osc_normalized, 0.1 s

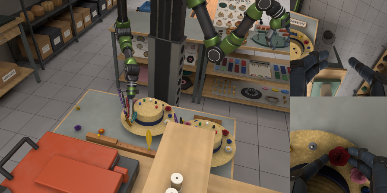R 369 -4 76, 7 -10 -99, -82 -57 0, 36, tips 0 -27 145, 12 27 146, -12 25 146. L 85 692 547, 1 26 -97, -40 89 23, 40, tips 0 29 146, 12 -28 146, -12 -28 146. Base. Camera 1324 677 1086, -67 -40 -62, -51 86 -1

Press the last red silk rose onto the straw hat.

[0.005, -0.037, 0.048, -0.022, -0.059, -0.048, 0.41, 0.000, 0.000, 0.000, 0.000, 0.000, 0.000, 0.000, 0.000, 0.000, 0.002, 0.000, 0.000, 0.000, 0.000, 0.000, 0.37, 0.000, 0.000, 0.000, 0.000, 0.000, 0.000, 0.000, 0.000, 0.000, 0.000, 0.000, 0.000]
